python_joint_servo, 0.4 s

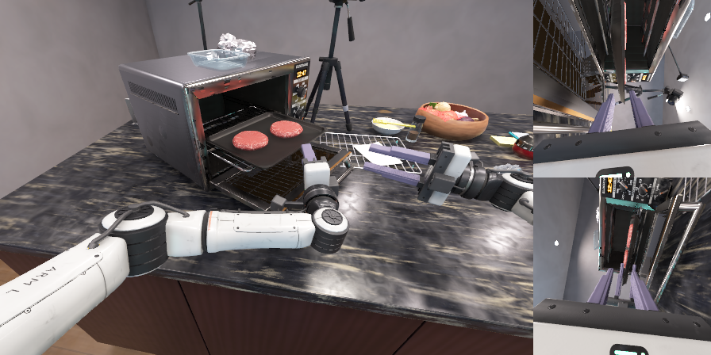R joints 65 43 -66 57 -15 59 -6, 657 -158 189, 35 94 0, 0 0 -100, 40. L joints 69 3 -90 77 160 84 -167, 688 -6 162, 99 16 -1, -1 12 99, 34. Torso joints 399. Camera 156 14 474, 79 13 -59, 16 -99 0
right.servo_j([1.137, 0.745, -1.156, 0.988, -0.268, 1.031, -0.097])
right.gripper.move(0.040)
left.servo_j([1.204, 0.051, -1.571, 1.348, 2.791, 1.471, -2.922])
left.gripper.move(0.034)
torso.move(0.399)

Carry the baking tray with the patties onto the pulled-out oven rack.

left.servo_j([1.169, -0.072, -1.434, 1.168, 2.764, 1.445, -2.758])
left.gripper.move(0.000)
